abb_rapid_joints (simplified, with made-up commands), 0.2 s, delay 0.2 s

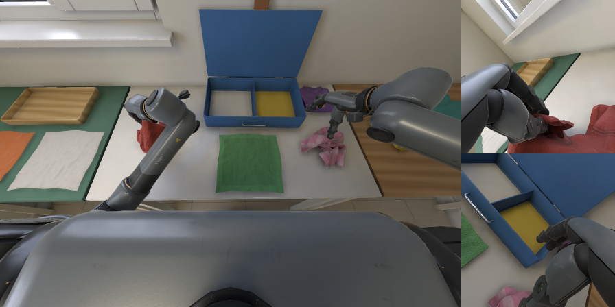R joints -42 93 30 144 63 -48 38, 437 -295 172, 0 0 -100, 96 27 0, 96, tips 17 -13 122, 29 106 123, 6 107 125, -18 107 121. L joints 8 25 -28 123 -34 -114 74, 481 295 140, 16 30 -94, -47 -82 -34, 1, tips 14 -36 124, 24 -52 125, 6 -55 126, -13 -47 121. Torso joints 616. Base. Head 0 63. Camera 113 0 571, 45 0 -89, 0 -100 0
T_ROB_R: MoveAbsJ [-42.0,92.5,30.0,143.5,63.2,-47.9,38.5], v10, fine, tool0;
T_ROB_R: g_MoveTo 96.0;
T_ROB_R: Set_thumb [16.9,-12.9,121.9];
T_ROB_R: Set_index [29.1,106.4,123.3];
T_ROB_R: Set_middle [5.6,106.8,124.7];
T_ROB_R: Set_ring [-18.0,106.9,121.1];
T_ROB_L: MoveAbsJ [8.2,24.8,-27.9,122.8,-34.4,-114.3,74.3], v10, fine, tool0;
T_ROB_L: g_MoveTo 0.7;
T_ROB_L: Set_thumb [13.8,-36.0,123.8];
T_ROB_L: Set_index [23.9,-51.7,125.0];
T_ROB_L: Set_middle [5.6,-54.7,126.0];
T_ROB_L: Set_ring [-12.6,-47.3,121.3];
Set_torso [616.0];
Set_base [0.0,0.0,0.0];
Set_head [-0.1,63.0];

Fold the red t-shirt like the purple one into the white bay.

T_ROB_R: MoveAbsJ [-42.0,92.4,30.1,143.6,63.3,-47.9,38.4], v10, fine, tool0;
T_ROB_R: Set_thumb [16.6,-12.9,122.0];
T_ROB_R: Set_index [29.0,105.8,123.5];
T_ROB_R: Set_middle [5.6,106.7,124.7];
T_ROB_R: Set_ring [-17.7,106.9,121.1];
T_ROB_L: MoveAbsJ [2.2,15.8,-30.3,121.5,-44.1,-110.9,73.4], v200, fine, tool0;
T_ROB_L: g_MoveTo 0.0;
T_ROB_L: Set_thumb [20.5,-69.5,108.1];
T_ROB_L: Set_index [22.0,-33.4,116.2];
T_ROB_L: Set_middle [5.6,-42.1,119.6];
T_ROB_L: Set_ring [-11.8,-43.3,119.3];
